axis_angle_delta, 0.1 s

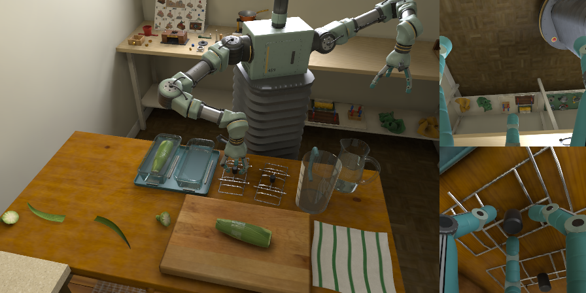R 393 -285 40, 0 0 -100, -9 100 0, 44, tips 0 -30 146, 26 15 146, -26 15 147. L 301 429 301, 0 0 -100, 0 -100 0, 142, tips 0 82 147, 71 -41 147, -71 -41 147. Base. Camera 1374 -588 1031, -74 18 -65, 24 97 0

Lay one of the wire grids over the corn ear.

right position: 0.0 0.0 -0.7; rotation: 0.00 -1.00 -0.04 0.2; gripper: 4.5; thumb: 0.0 0.0 0.0; index: 0.0 0.0 0.0; middle: -0.1 0.0 0.0
left position: 0.0 0.0 0.0
